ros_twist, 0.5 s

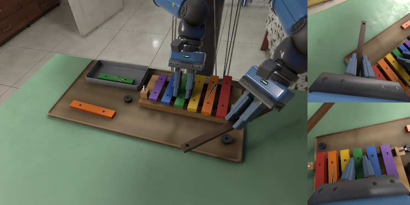R 483 -82 63, 56 -11 -82, -19 -98 0, 25. L 607 48 103, 35 -52 -78, -83 -56 0, 17. Base. Camera 938 -67 515, -67 -15 -73, -14 99 -8

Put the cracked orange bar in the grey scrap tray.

right_twist: {linear: {x: 0.000, y: -0.002, z: 0.014}, angular: {x: 0.00, y: 0.00, z: 0.00}}
right_gripper: {position: 0.040}
left_twist: {linear: {x: 0.000, y: 0.000, z: 0.000}, angular: {x: 0.00, y: 0.00, z: 0.00}}
left_gripper: {position: 0.010}
cmd_vel: {linear: {x: 0.000, y: 0.000}, angular: {z: 0.000}}
